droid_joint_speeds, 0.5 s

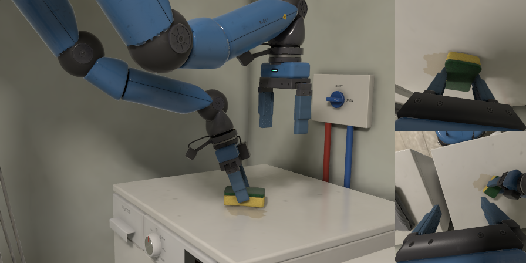R joints -12 31 79 0 -109 12, 598 -102 214, 0 0 -100, 0 100 0, 94. L joints -12 27 48 11 -58 -33, 627 63 29, 27 -23 -94, 65 76 0, 56. Torso joints 845. Camera -1 -775 327, 51 85 -14, 86 -51 1

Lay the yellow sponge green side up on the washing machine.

[0.00, 0.00, -0.01, 0.00, 0.00, 0.00, 0.00, 0.38, -0.20, 0.47, 0.14, -0.40, -0.54, 0.41, 0.000]
